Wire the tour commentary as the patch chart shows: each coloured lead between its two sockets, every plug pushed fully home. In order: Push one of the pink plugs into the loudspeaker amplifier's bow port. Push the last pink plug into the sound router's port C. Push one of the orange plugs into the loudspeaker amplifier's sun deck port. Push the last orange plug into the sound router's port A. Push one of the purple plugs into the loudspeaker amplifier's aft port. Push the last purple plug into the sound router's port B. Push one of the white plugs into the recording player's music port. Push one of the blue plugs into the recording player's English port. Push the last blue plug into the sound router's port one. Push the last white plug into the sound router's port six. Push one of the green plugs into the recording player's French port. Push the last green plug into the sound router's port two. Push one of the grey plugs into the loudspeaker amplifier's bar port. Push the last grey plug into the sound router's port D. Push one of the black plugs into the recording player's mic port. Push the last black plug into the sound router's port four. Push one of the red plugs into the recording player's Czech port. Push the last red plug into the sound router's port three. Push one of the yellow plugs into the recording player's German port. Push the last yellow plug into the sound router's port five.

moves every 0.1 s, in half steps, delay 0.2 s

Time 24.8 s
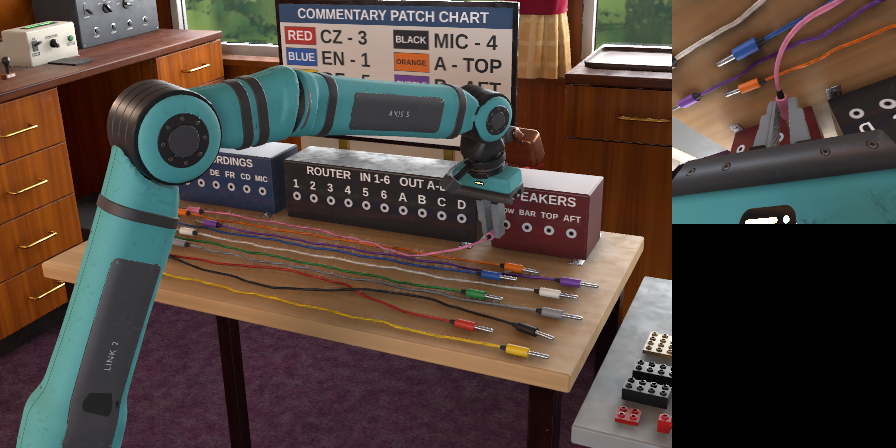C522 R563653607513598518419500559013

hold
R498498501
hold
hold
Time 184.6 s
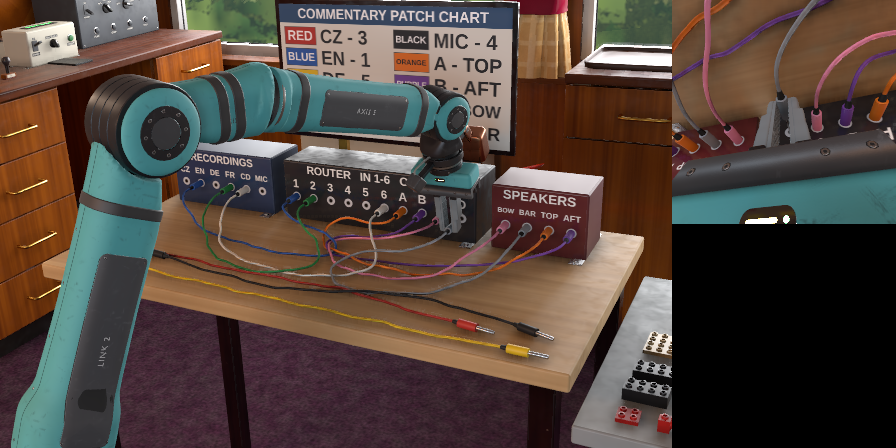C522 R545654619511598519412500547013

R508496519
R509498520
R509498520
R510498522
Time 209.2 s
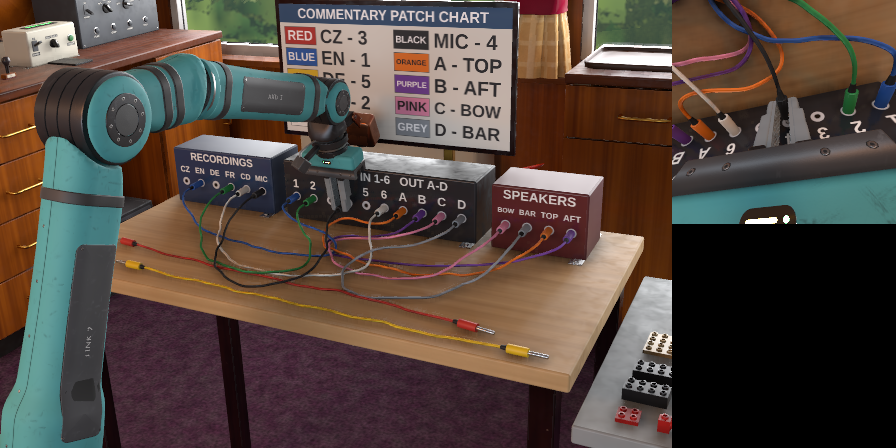C522 R496654652510598519412500547013

R508498516
hold
hold
hold
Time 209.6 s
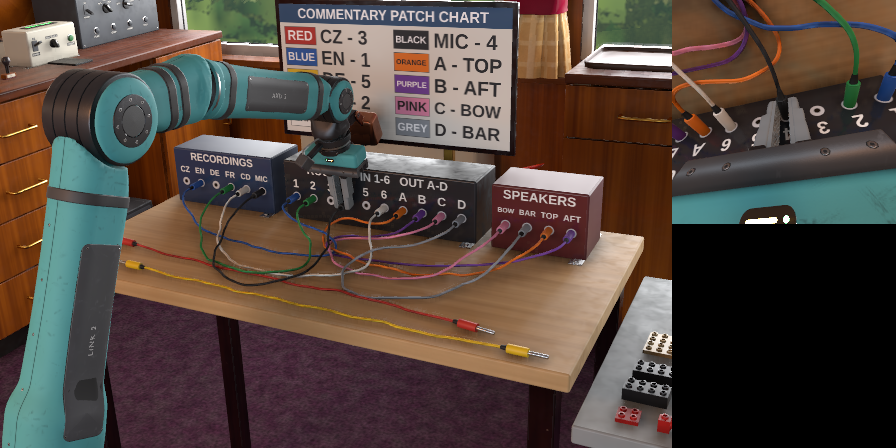C522 R497654654510598519412500547013

R504498503
R503500501504500498511
R502500499
hold
hold
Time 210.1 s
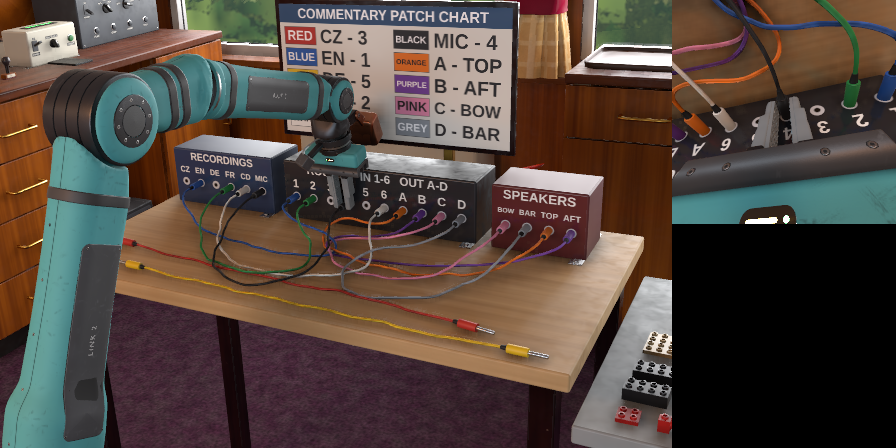C522 R497655655510598519412500547024

R496490493
R492480484
R480468470500498500500
R457450453500488500500
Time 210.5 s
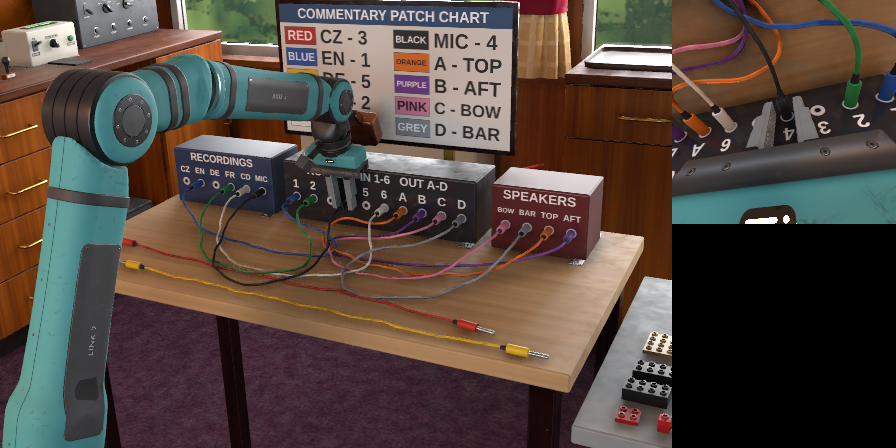C522 R497654654510597520412500547024

R429438443500478500500
R401442448500464500500
R379456460500456500500
R364474477500450500500
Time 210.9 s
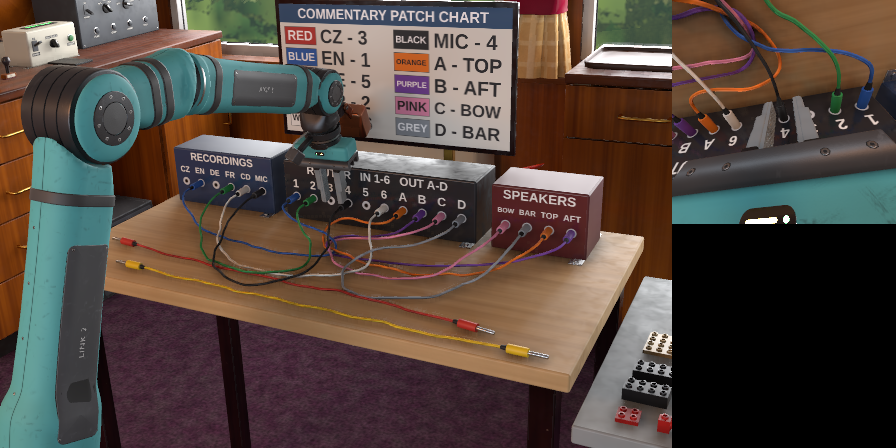C522 R488646647509597521408500539024

R356486489500446500500
R353494496500446500500
R353498500500446502500
R353498499500446502500
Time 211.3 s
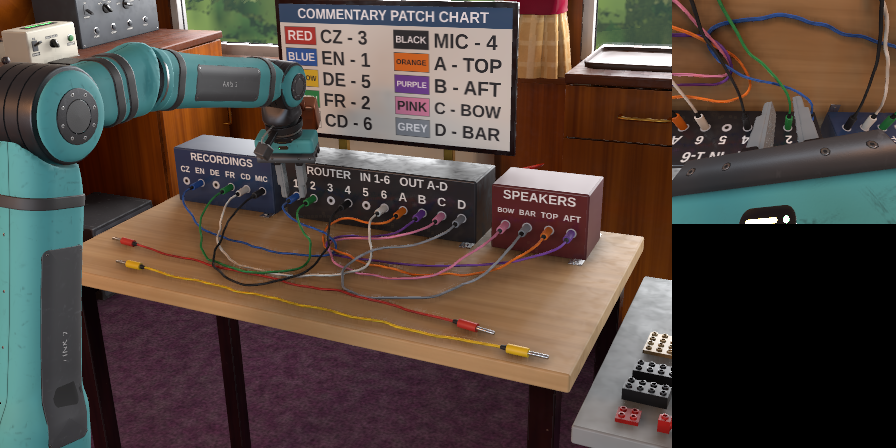C522 R468643645504597522401501513024

R352498501500446502500
R352496501500446502500
R352498500500446502500
R352498500500446502500
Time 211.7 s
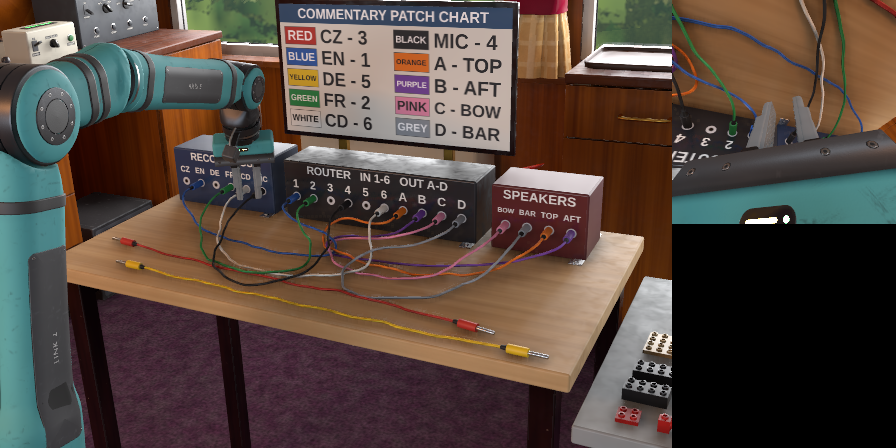C522 R446643645497597522401501485024

R351498499500446502500
R351498497499446502500
R351502497499446502500
R353508498499446502500
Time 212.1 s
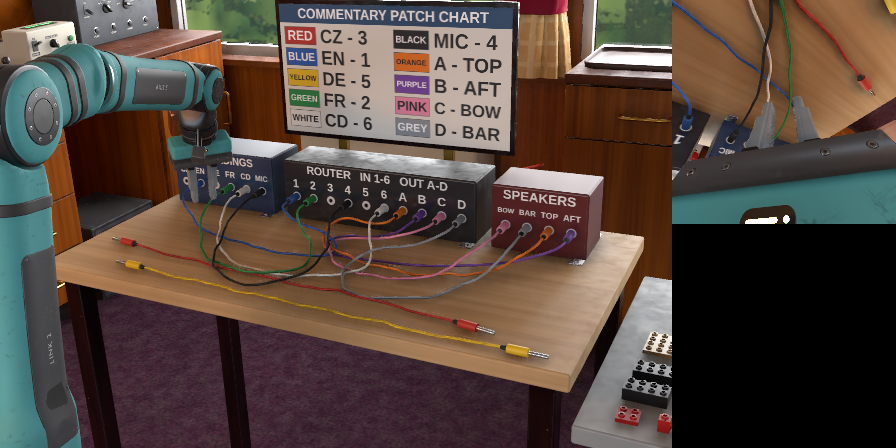C522 R423643645491598520409501458024

R357514499501446503500
R368518498501446503500
R387520498500446503500
R413518496499452502500
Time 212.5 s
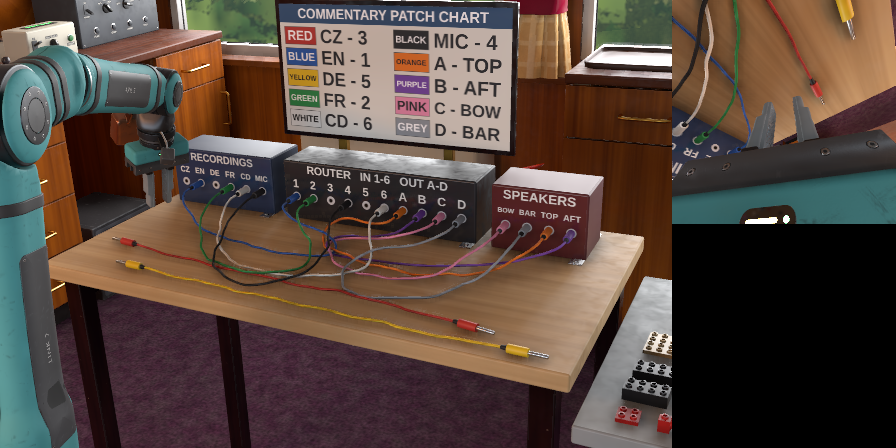C522 R402645645486598517424501435024

R438514497499460501500
R463508498498474501500
hold
R493500497501494502500
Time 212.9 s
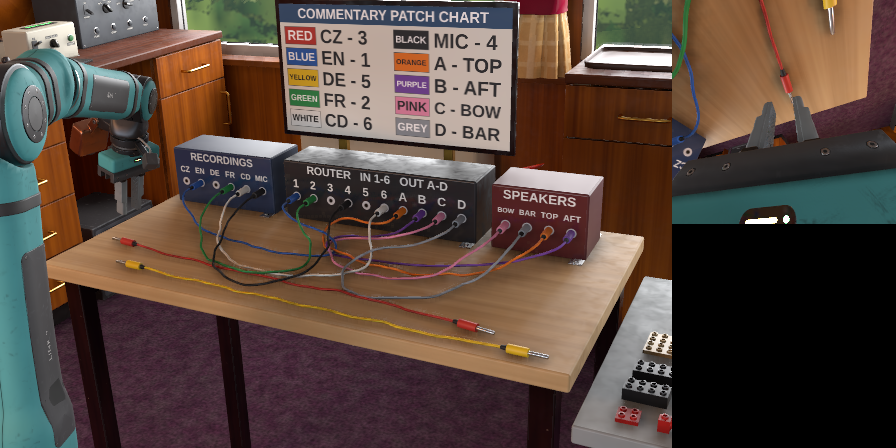C522 R391648645483598513440500420024

hold
hold
hold
R499522498500500500497
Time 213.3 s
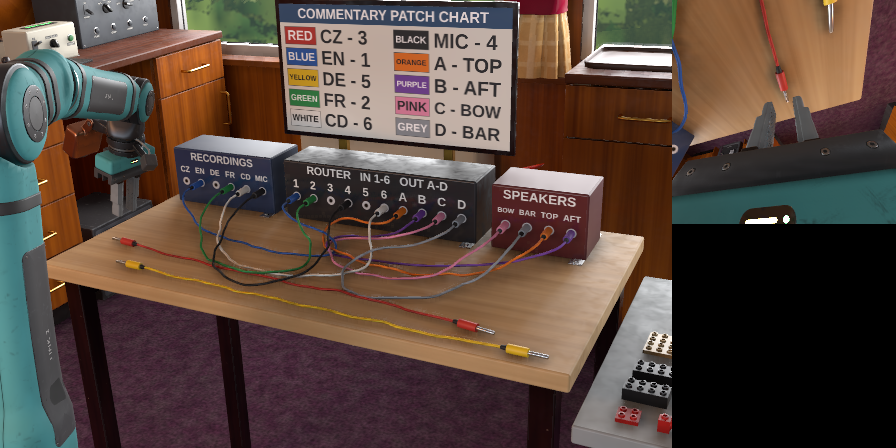C522 R390648645481597513443500418024

R499546498
R499568498500498500500
R499574498
R501564497
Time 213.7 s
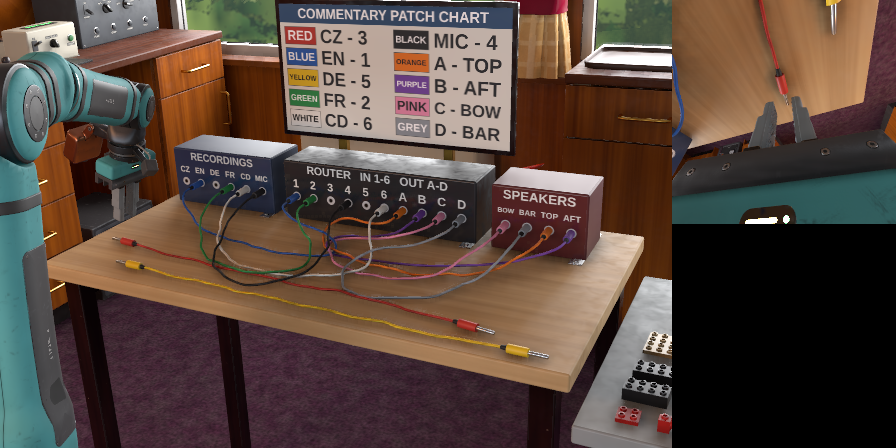C522 R390654645481597512444500417021

R501548497500500500495
R501532497
R501518497
R499512498
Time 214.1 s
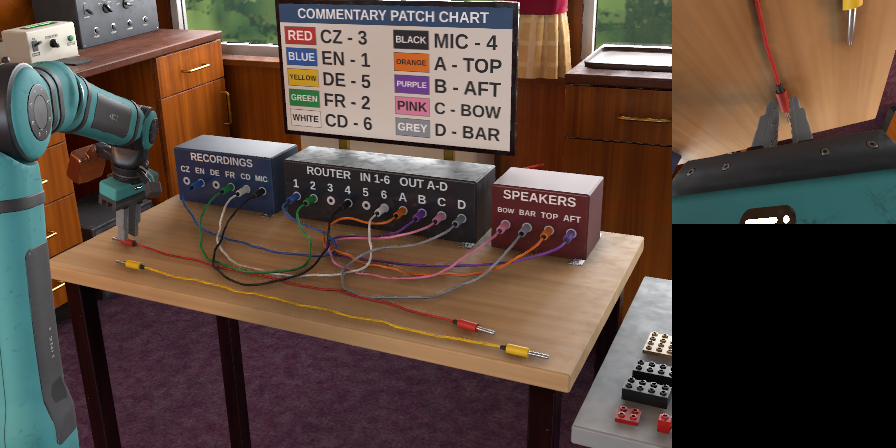C522 R390663645481597512444500417016

R499508498
hold
R501502497
hold
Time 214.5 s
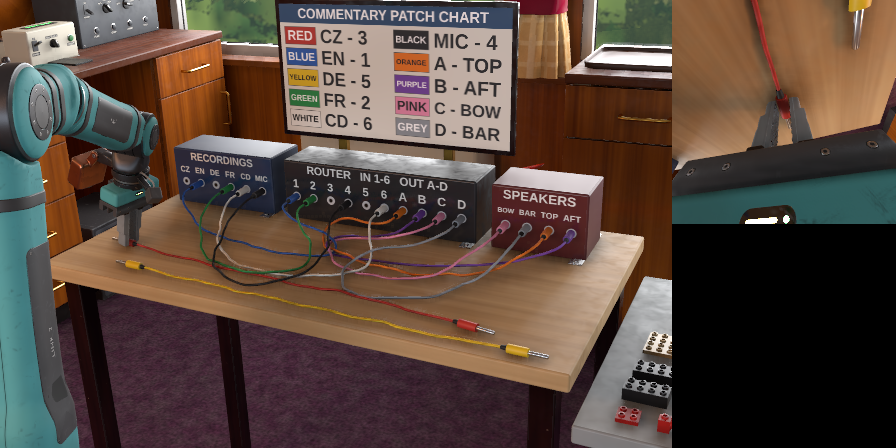C522 R389665645481597512444500417016

R501498497500500500484
hold
hold
hold
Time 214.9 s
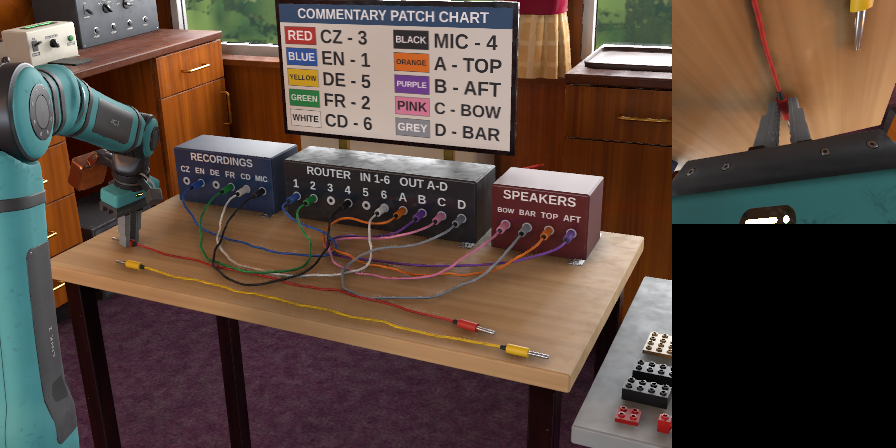C522 R390665645481597512444500417012

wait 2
R501486502
R502474506
R503456515502510499500
R505442521502522499500
R506434530502536499500
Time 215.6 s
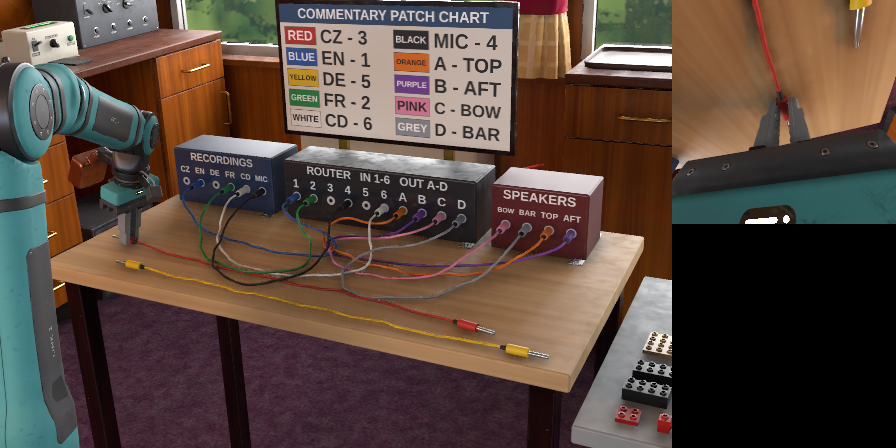C522 R390662646481597512444500417012

R506432535500546500500
R507436543500550500500
R506442551500554500500
R507452559501554501500
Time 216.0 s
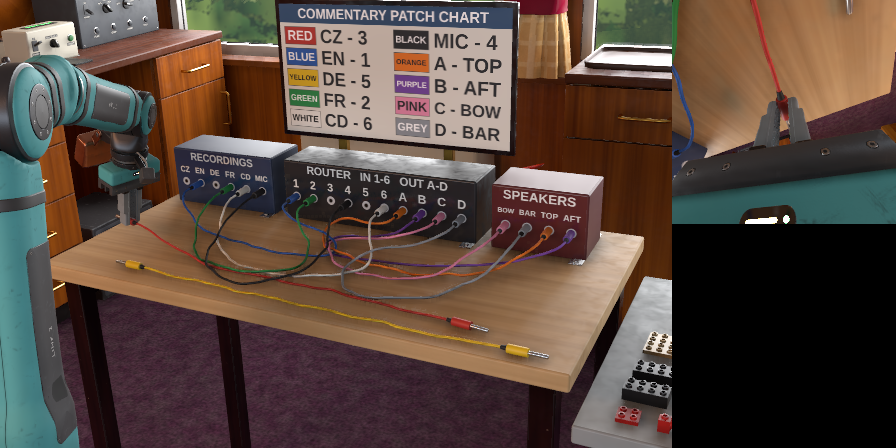C522 R391654650484598515430500429012

R508462566503554500500
R506476571503554500500
R506488574501554498500
R509496574500554500500
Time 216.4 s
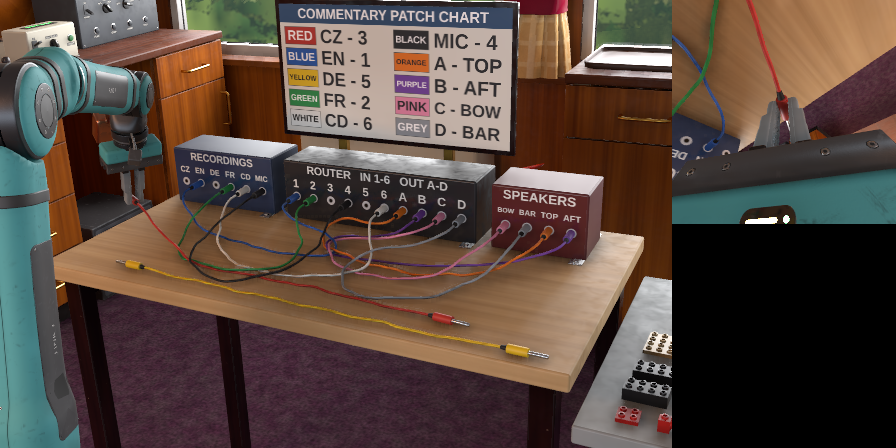C522 R392647660489597519413499451012

R513504575500554500500
R518508572500554500500
R521512570501552498500
R523514570502552498500
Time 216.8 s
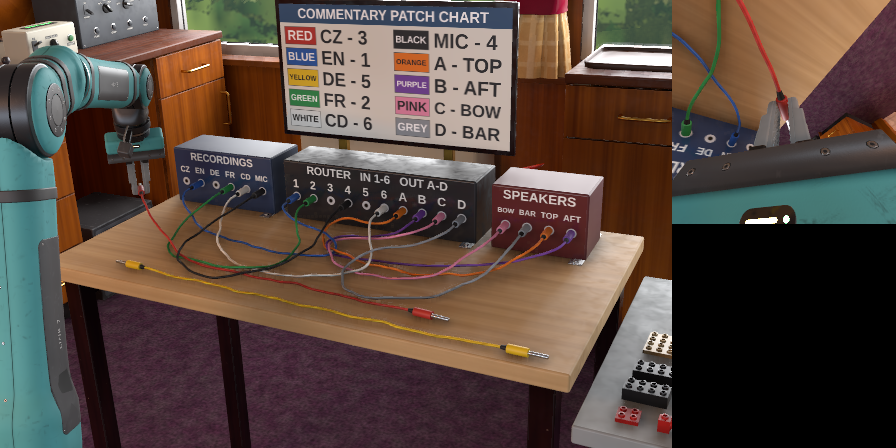C522 R393647673495598521402499481012

R528518568502554498500
R531520566502554500500
R531522563500554500500
R529520556500554500500
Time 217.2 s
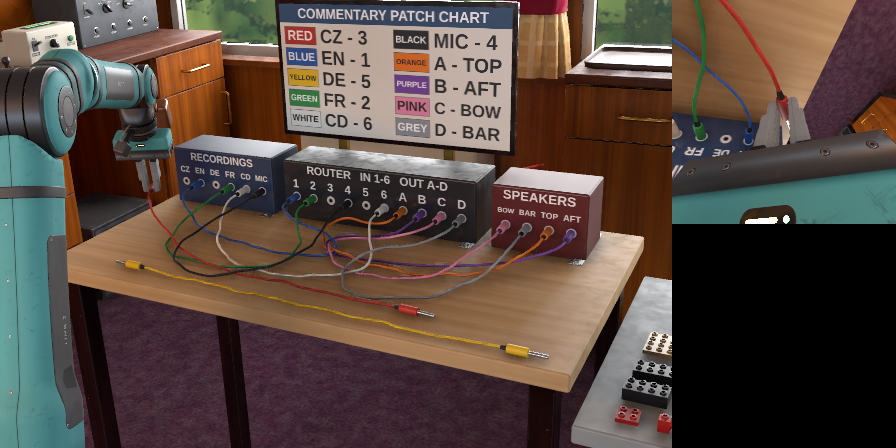C522 R397650683502598522400500509012

R526518548500552498500
R521512536501548498500
R516508524501540497500
R509504513502526499500
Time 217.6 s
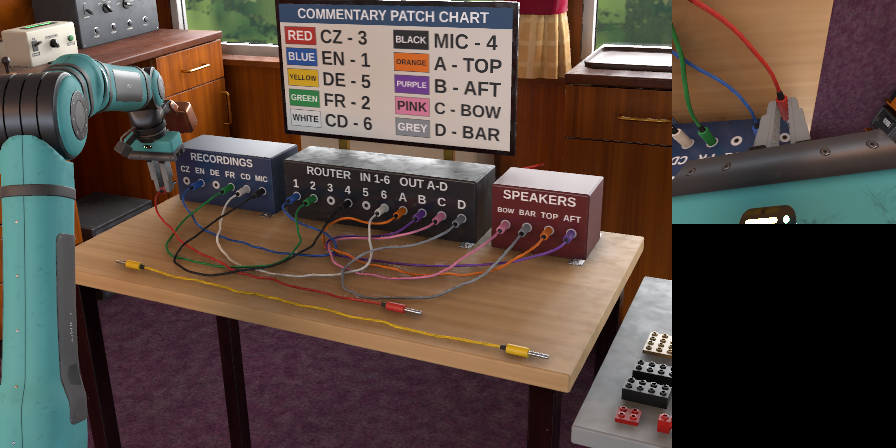C522 R401653691507598520406500533012

hold
hold
R501496497500502500500
hold
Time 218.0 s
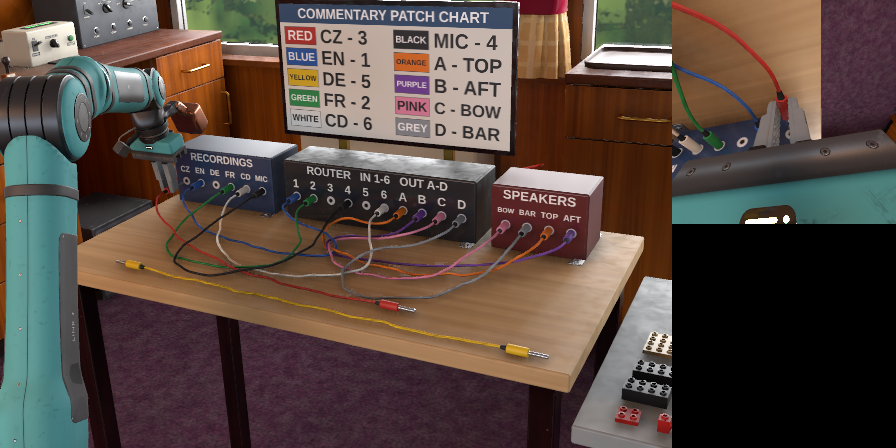C522 R403654693510597520411500546012

hold
R503496501
R506496506
R507496510
R508496511
R509496513
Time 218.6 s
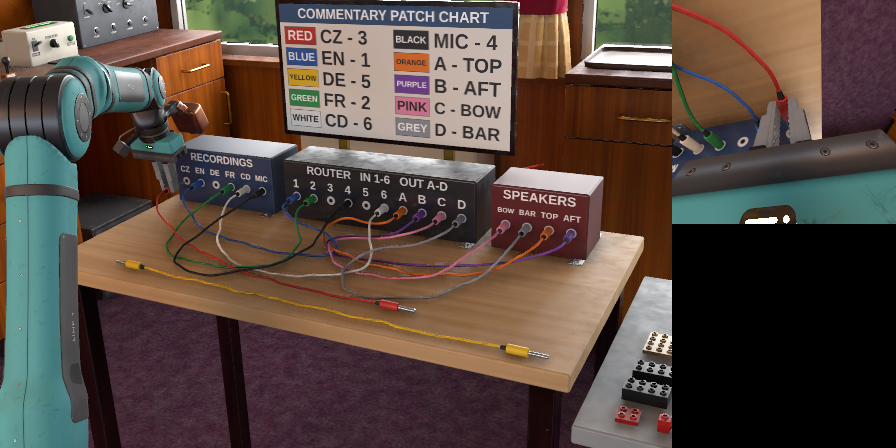C522 R403654694510598520412500547012

R510496515
R509496518
R509496518
R509496518
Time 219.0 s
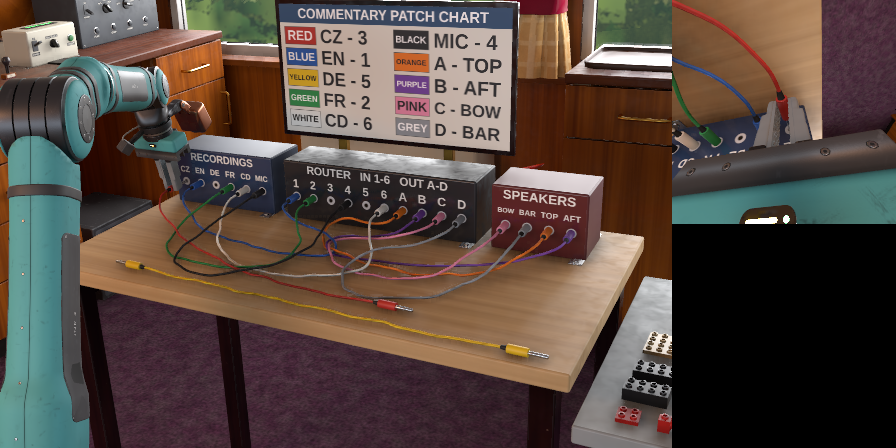C522 R405654696510598520412500547013

R510496519
R512498523
R511498521
R512498523
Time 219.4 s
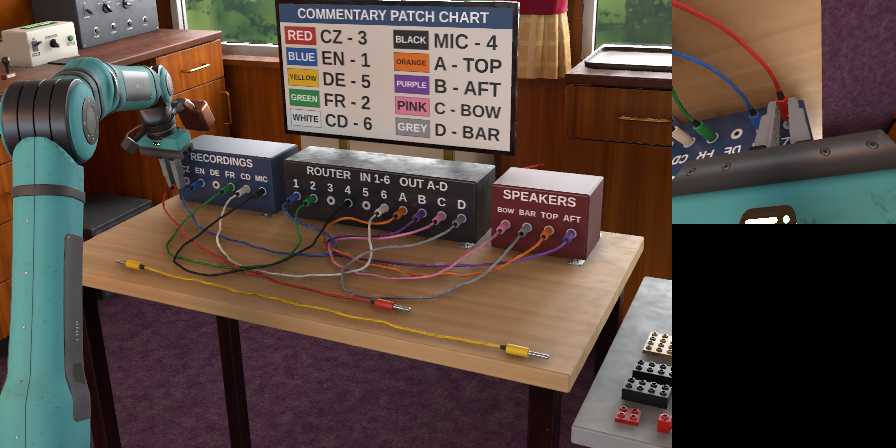C522 R406654699510598519412500547013

R512498523
hold
hold
hold
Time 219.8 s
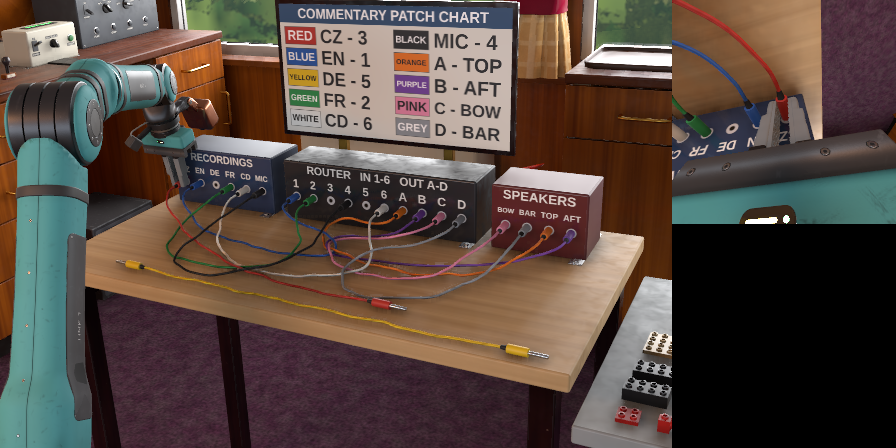C522 R407654702510598519412500547012

R502498504
R500498500504500498512
hold
hold
hold
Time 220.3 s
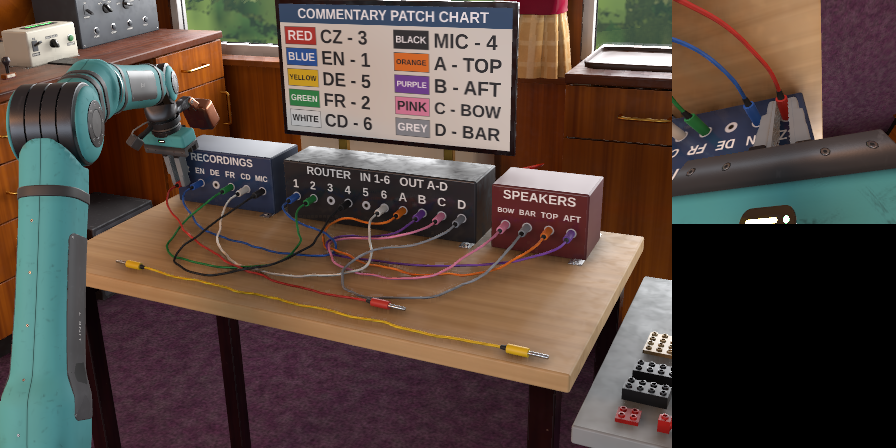C522 R408654702510598518412500547025

R498492492
R492480481
R487464464
R490444430501508502500
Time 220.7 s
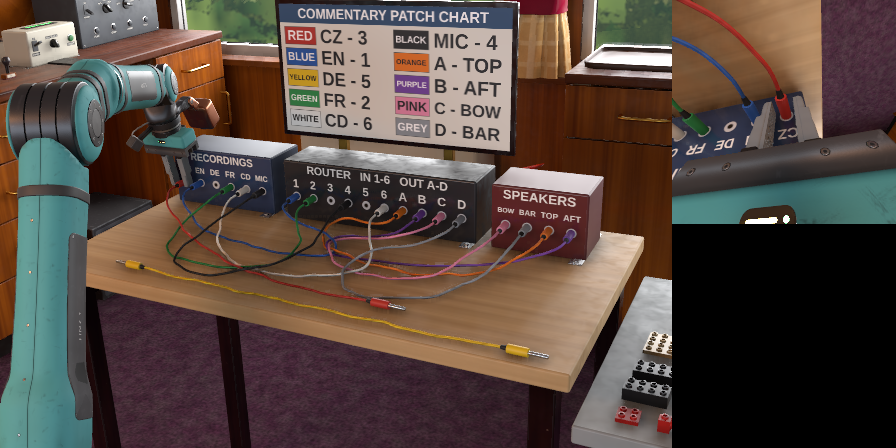C522 R408654702511598519412501547024

R502434402501518502500
R529442382500530500500
R557458373500538500500
R582476374500544500500
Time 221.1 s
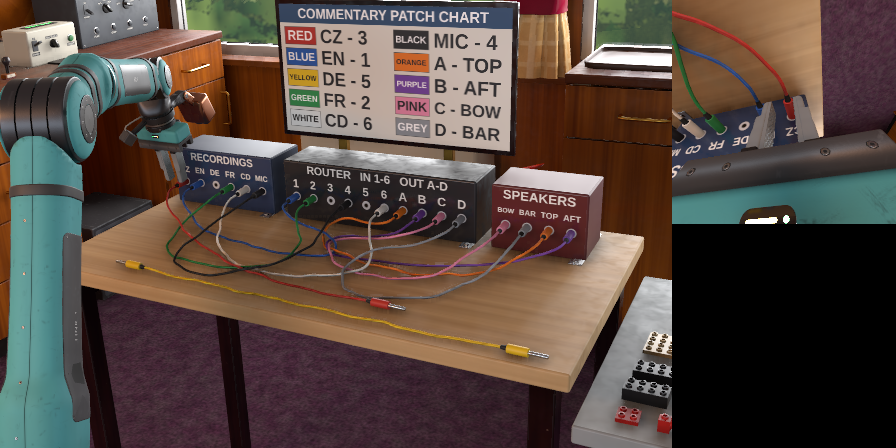C522 R406647693511597519414500551024

R597488377500546500500
R603492378499546498500
R606496379499546499500
R606496379499546499500
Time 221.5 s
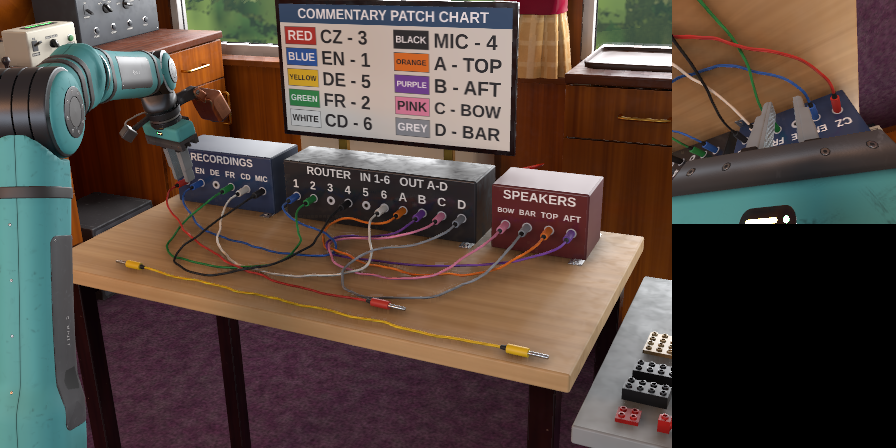C522 R418643674515597517427499569024

R607498379499548499500
R608496378498548499500
R607498379498546499500
R607498380498546499500
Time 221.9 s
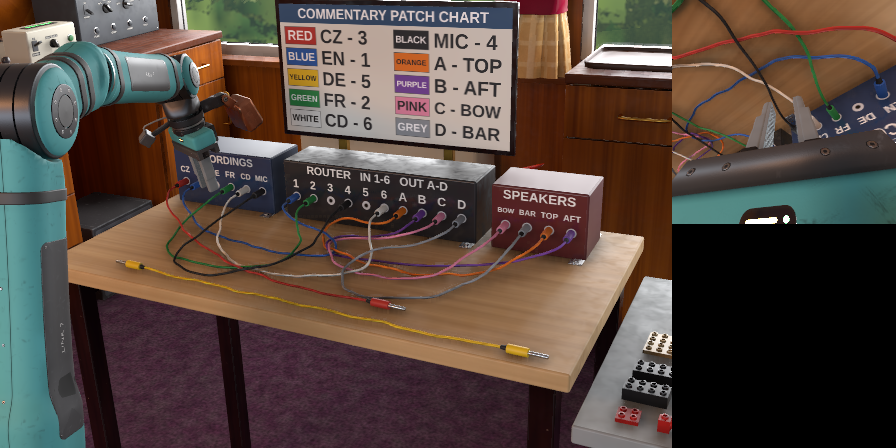C522 R434643656519597512446500584024

R607498380500546500500
R606496379500546500500
R607496378500546500500
R606496378498546499500
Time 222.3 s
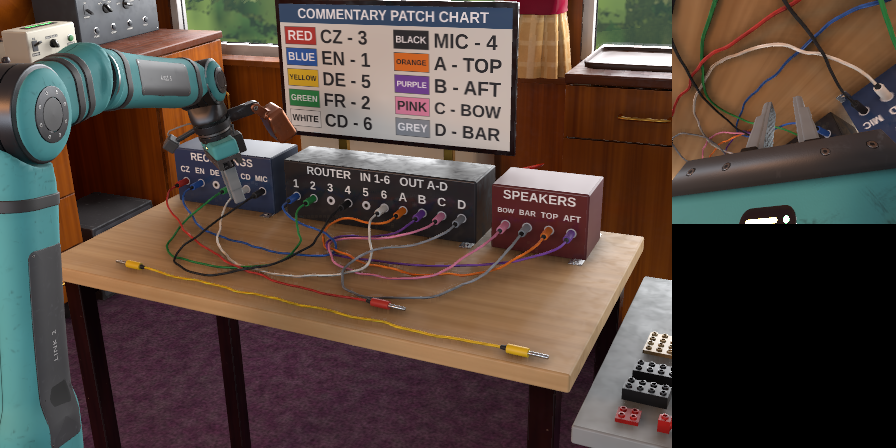C522 R450643639521598508468500595024

R605498379499548498500
R607496379498548498500
R607498379498548498500
R606496379498546498500
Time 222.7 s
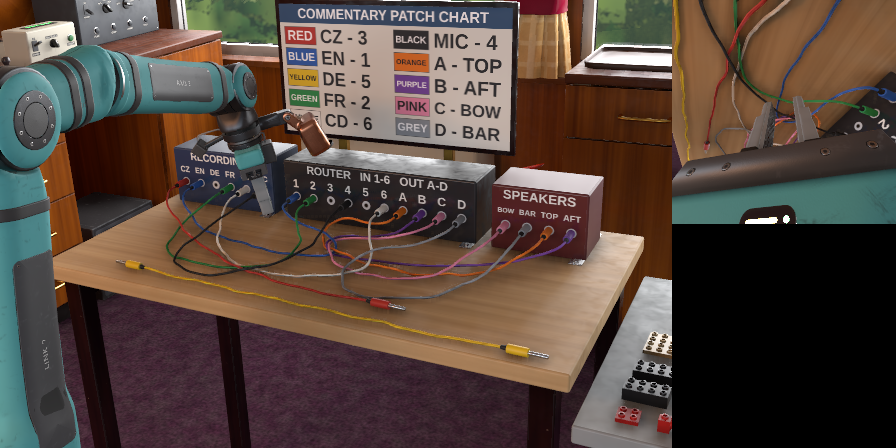C522 R466643621522598502492499600024

R607498379498546498500
R606502380498546498500
R605504379500546500500
R603510380500546500500
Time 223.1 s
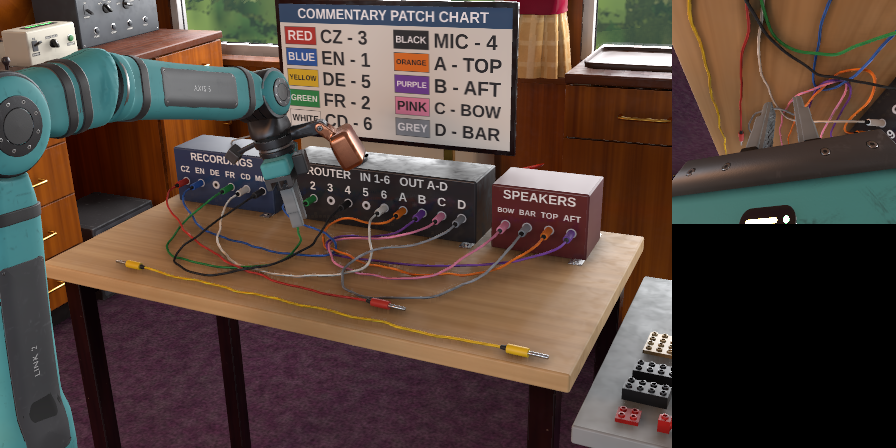C522 R480643605522598497513500599024

R601516381500546498500
R593518392497546499500
R580518407497546499500
R561514428497542499500
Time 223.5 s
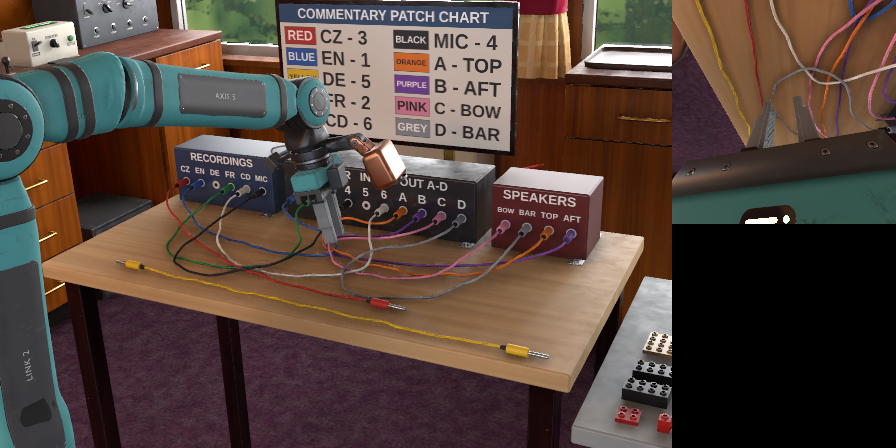C522 R497645585520598492539499592024

R542510448499534498500
R525506468499524498500
R513502484
hold
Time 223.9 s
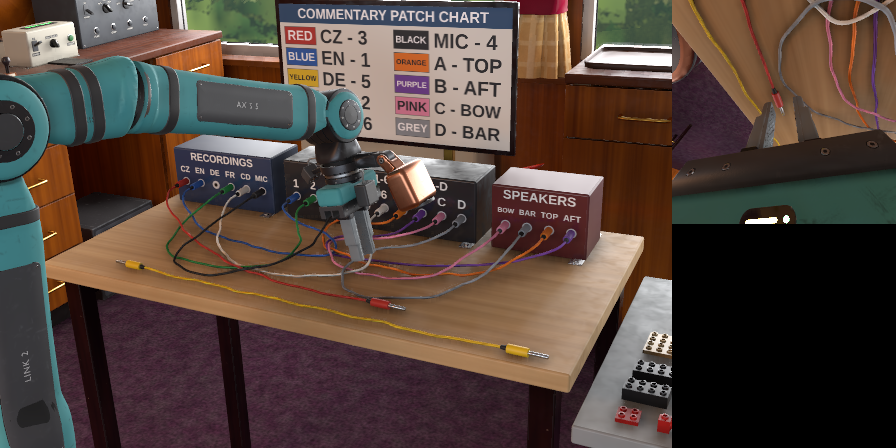C522 R506647575518598488556500583024

hold
hold
hold
hold
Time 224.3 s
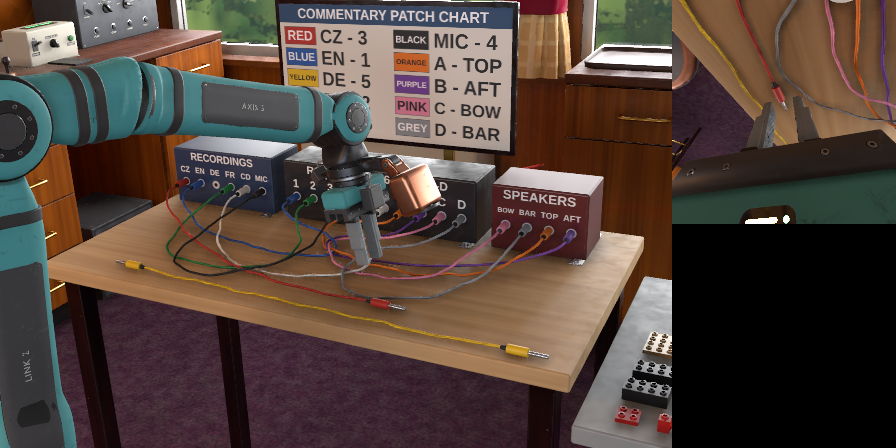C522 R508648573518597486561500579024

hold
R496498501
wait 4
R512526476500492500497
R521554456500486500500
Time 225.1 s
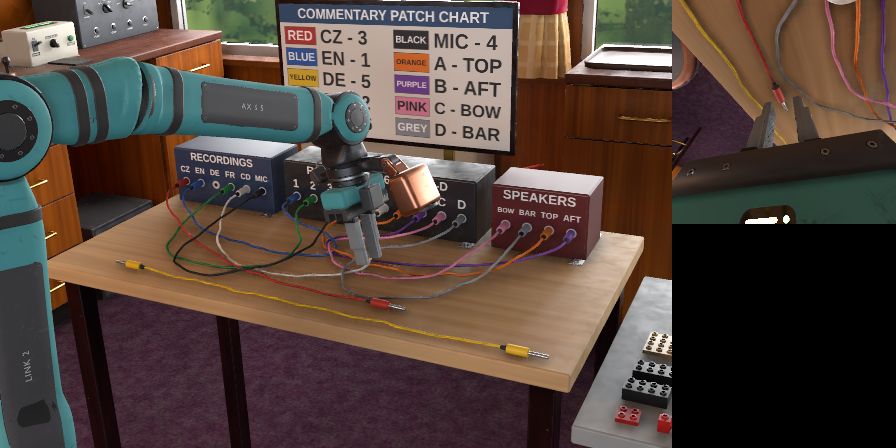C522 R507648573518597486561500579024

R524574452500480500500
R517574465500480500500
R508560483
R501544494500492500494
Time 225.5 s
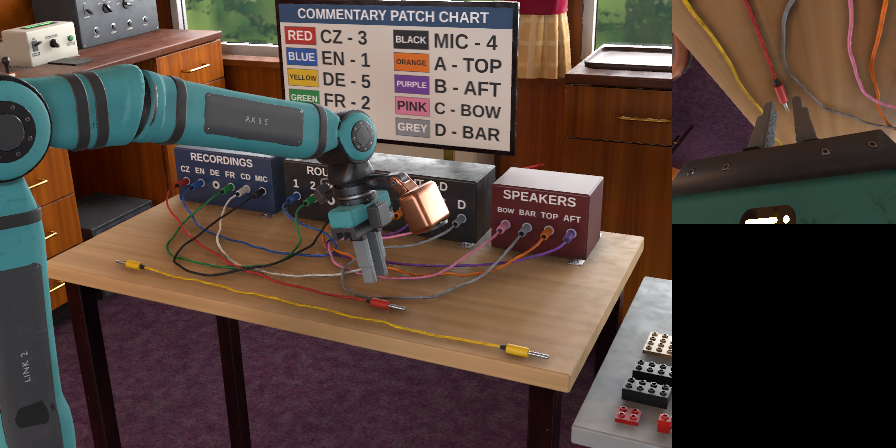C522 R510657568519597488554500584021

R501528497
R499518498
R499512498
R499510498
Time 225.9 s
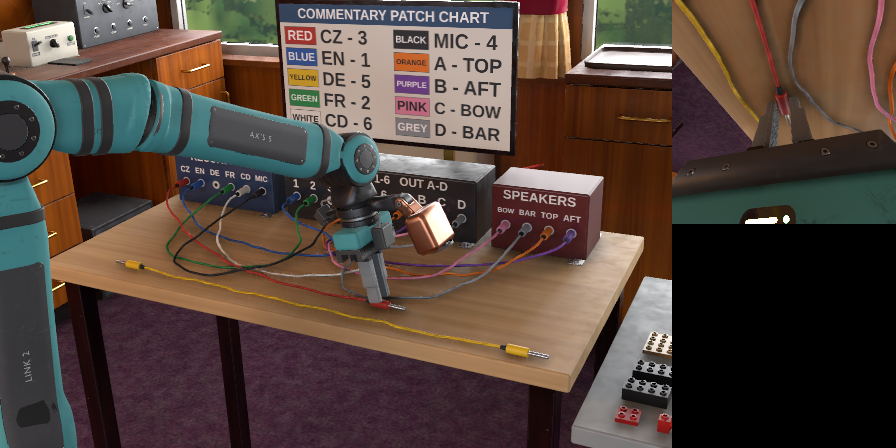C522 R511663567519597488551500586015

hold
hold
hold
R498498501501500497485
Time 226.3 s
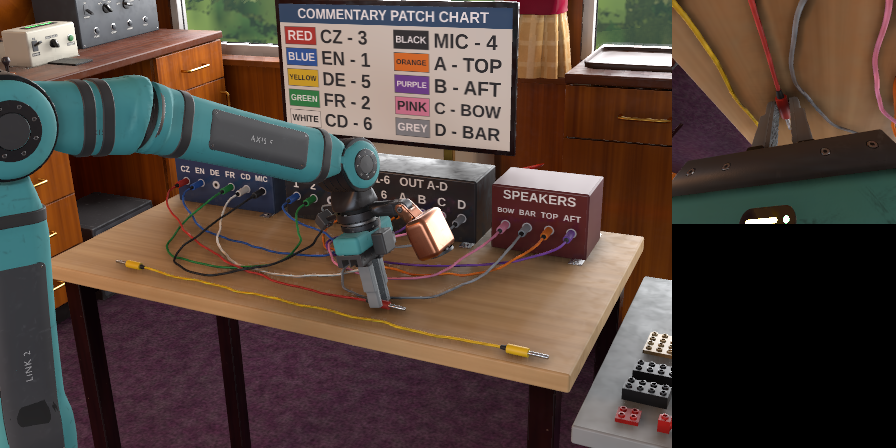C522 R511665567519597488551500586015

hold
hold
R497498499500500500500
R499498498
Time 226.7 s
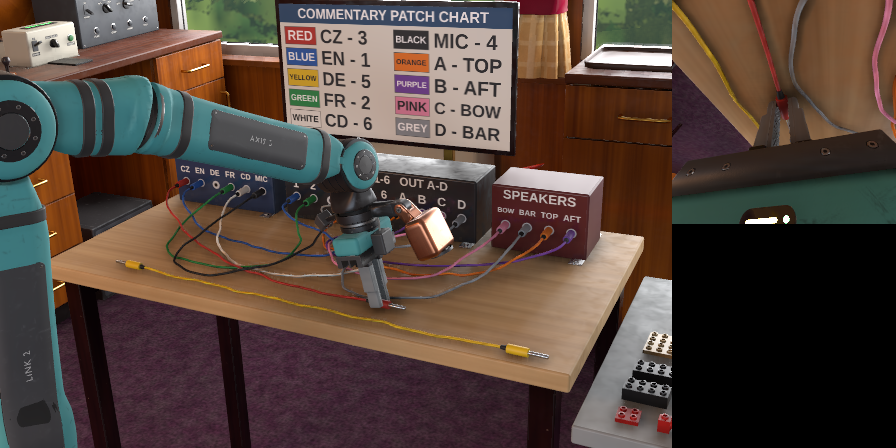C522 R511665567520597488551500586013

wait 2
R495484508
R490468518500498500500
R484444535500488500500
R479426550500476500500
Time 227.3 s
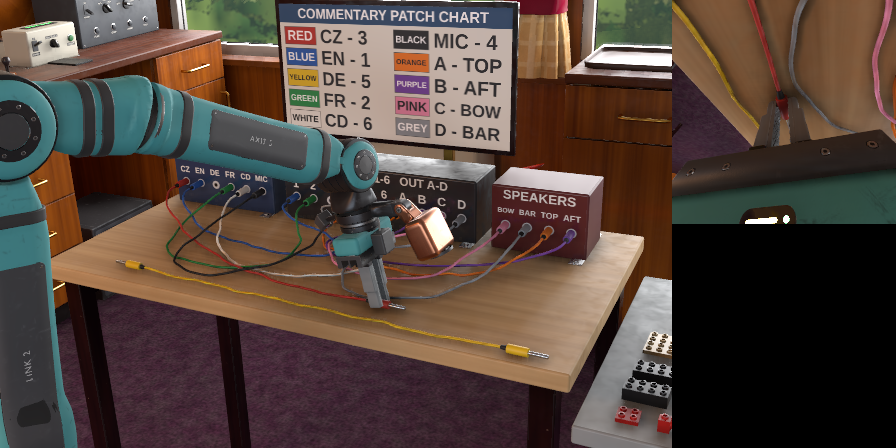C522 R511664567520597488551500586013

R470418564500464500500
R465418574500454500500
R457428582500450500500
R452440589500446500500
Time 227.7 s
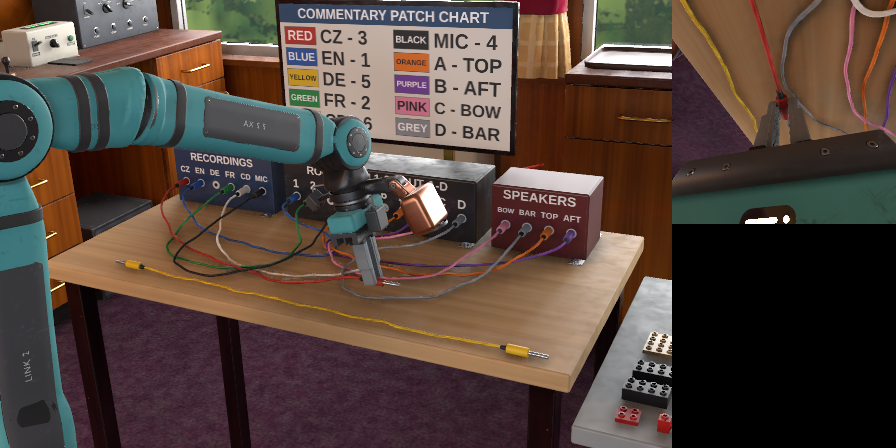C522 R508655573521597490543500590013

R447454595503446501500
R442468597502446501500
R440480598502446502500
R436492599502446500500
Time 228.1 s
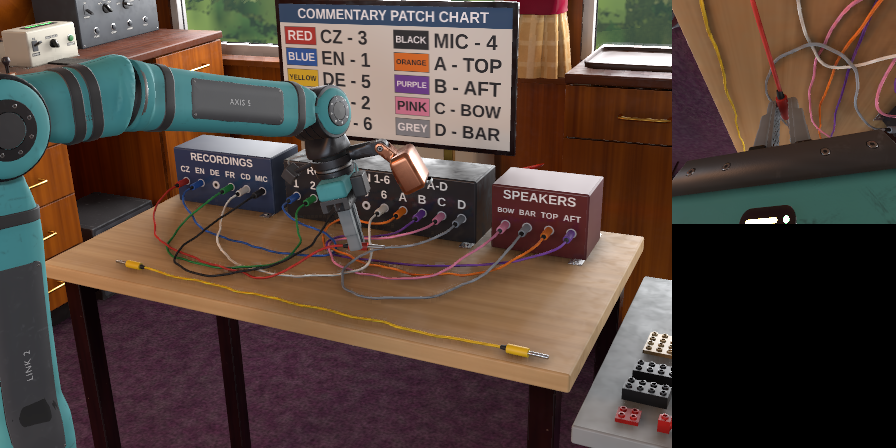C522 R501645588523597496514501599013

R435498598502446500500
R434502600502446500500
R437504602502446500500
R441506603502446502500
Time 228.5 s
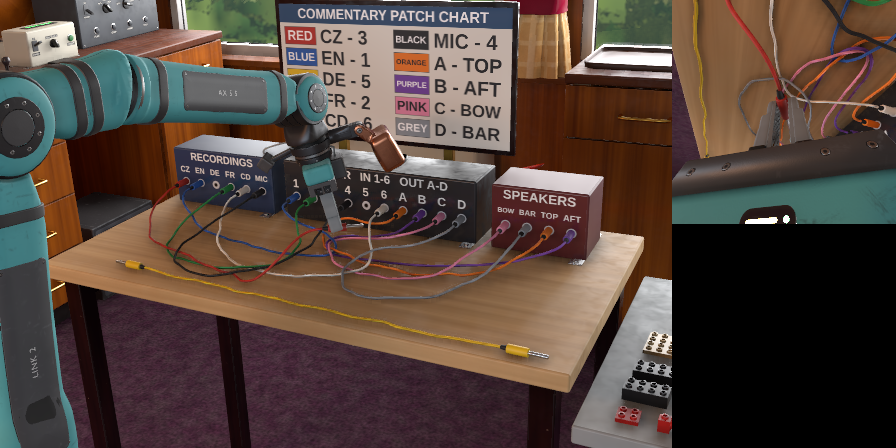C522 R492644603523597503486501599012

R446510606502446500500
R456514607502446501500
R467520610502446501500
R480524611502444501500
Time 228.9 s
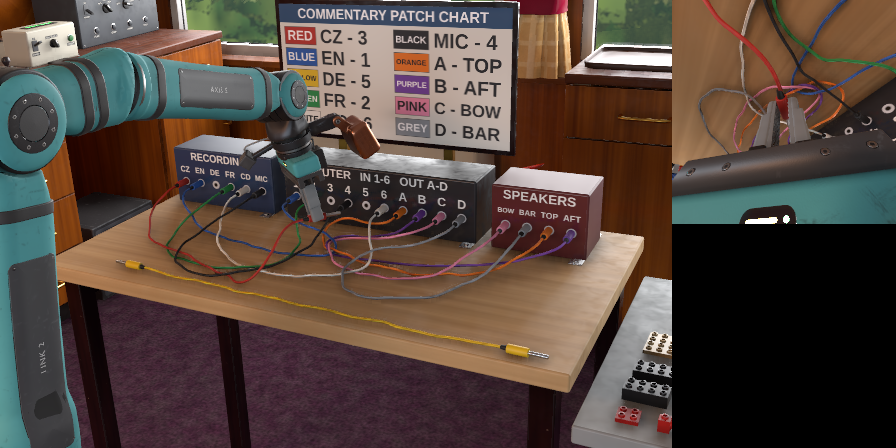C522 R483645619521597509458501591012

R496528612502444501500
R508532608502446501500
R518532598502446501500
R522530581501448501500
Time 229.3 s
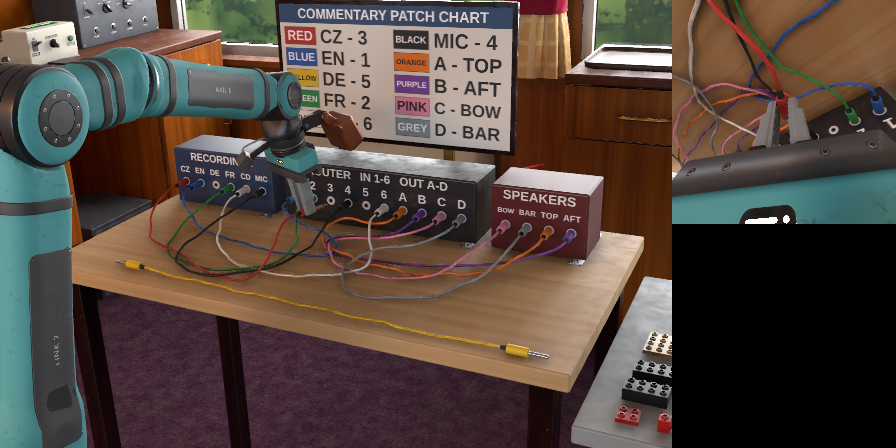C522 R480649636517597515434501575012

R520522560500452500500
R515514542502460499500
R509508523502474499500
hold
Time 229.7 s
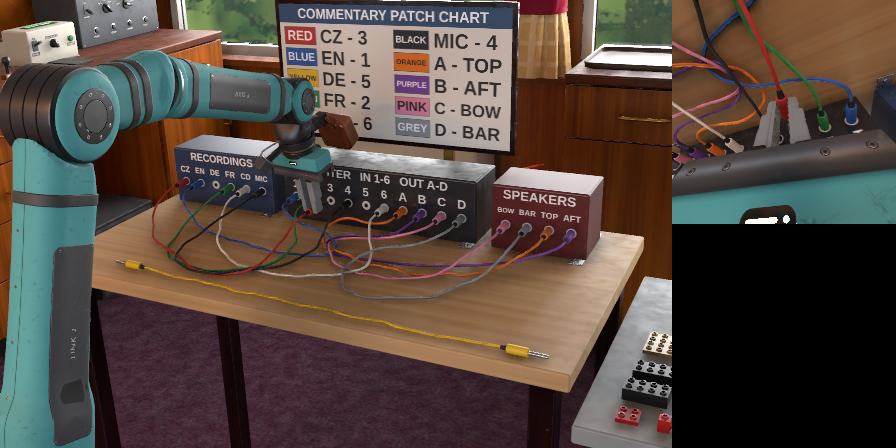C522 R482653648513597518418500557012

R502500503
hold
hold
hold
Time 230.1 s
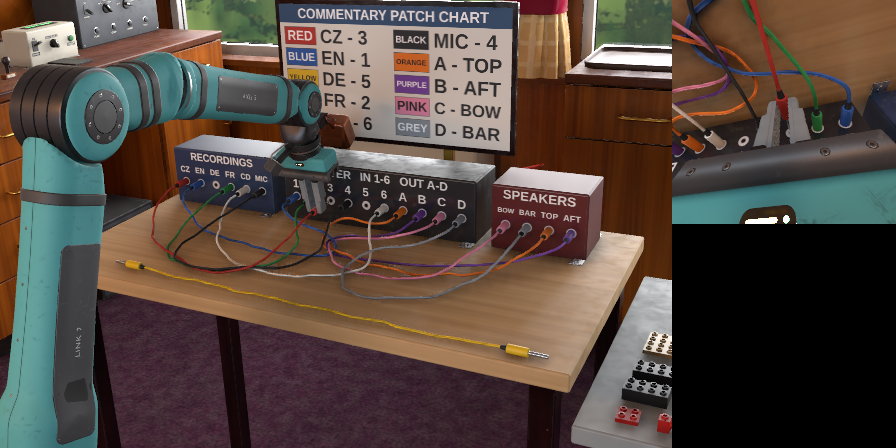C522 R483654651511597520412500547012

hold
hold
R501496497
R503496496
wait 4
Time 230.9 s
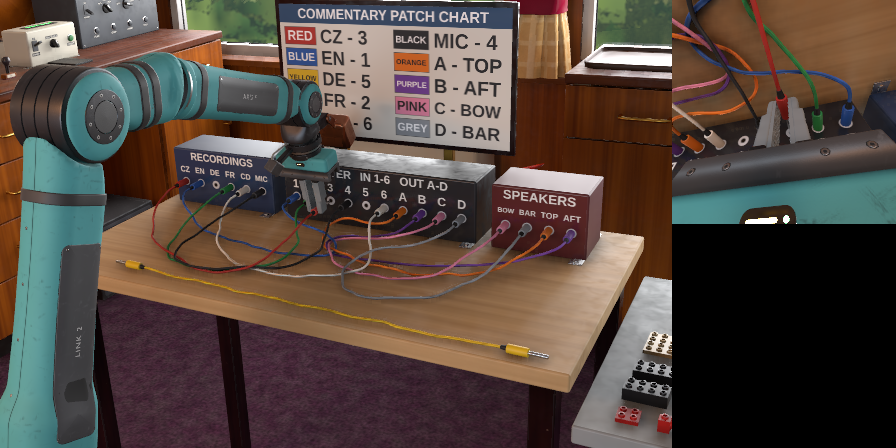C522 R484654651511597520412500547012

R501498502
R504498507
R504498512
R507498512
R507496512500498500500
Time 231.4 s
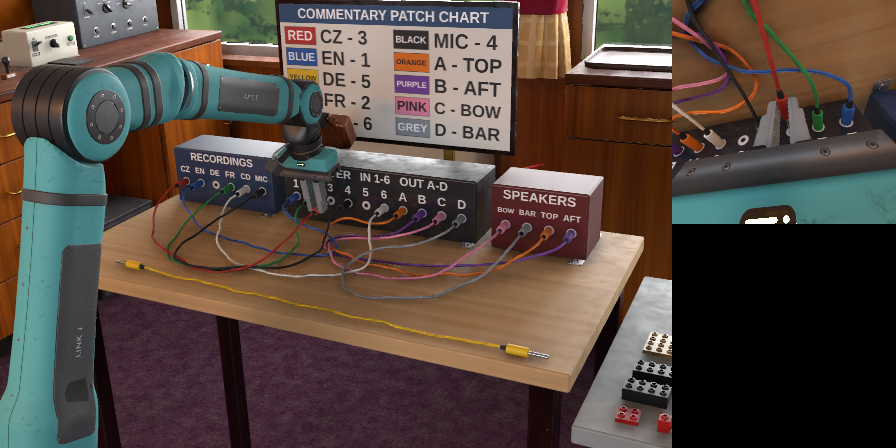C522 R484654652511597520412500547012

R508496514
R509496516
R510498519
R510498519
